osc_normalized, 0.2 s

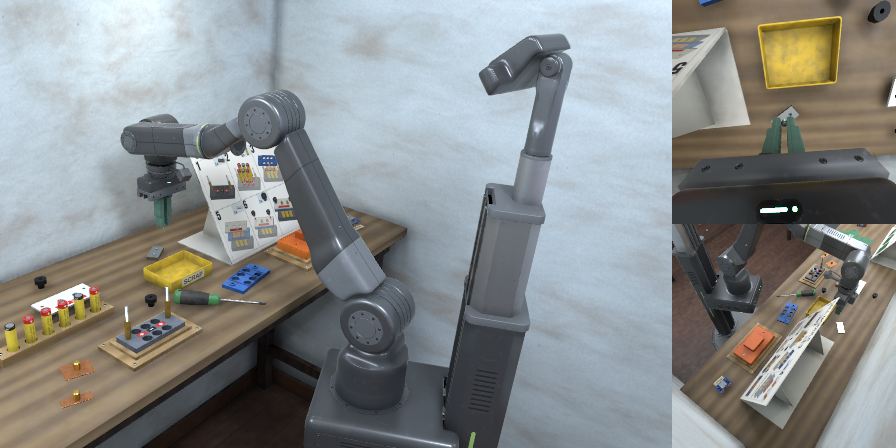R 621 -253 927, -1 0 -100, 41 91 0, 8. Base. Camera 15 1059 1587, 12 -90 -41, -98 -17 8

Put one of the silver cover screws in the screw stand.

[0.175, -0.121, -0.080, 0.000, 0.000, 0.000, 0.99, 0.000, 0.000, 0.000]
